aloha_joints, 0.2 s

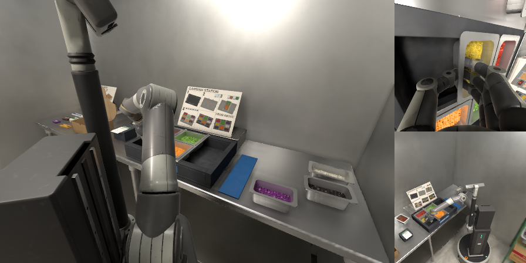R joints -78 39 34 78 -75 71 62, 53 726 82, 35 37 -86, 59 63 51, 0, tips 0 -11 175, 30 10 177, 0 11 177, -30 11 177. Torso joints 604. Base. Camera 88 -297 572, 21 89 -40, 97 -23 1
[-1.362, 0.688, 0.591, 1.367, -1.307, 1.244, 1.078, 0.00, 0.000, -0.011, 0.175, 0.030, 0.010, 0.177, 0.000, 0.011, 0.177, -0.030, 0.011, 0.177, 0.604, 0.000, 0.000, 0.000]

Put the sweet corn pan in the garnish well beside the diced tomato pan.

[-1.363, 0.689, 0.589, 1.368, -1.310, 1.242, 1.082, 0.01, 0.000, -0.013, 0.175, 0.030, 0.012, 0.178, 0.000, 0.013, 0.177, -0.030, 0.013, 0.178, 0.604, 0.000, 0.000, 0.000]
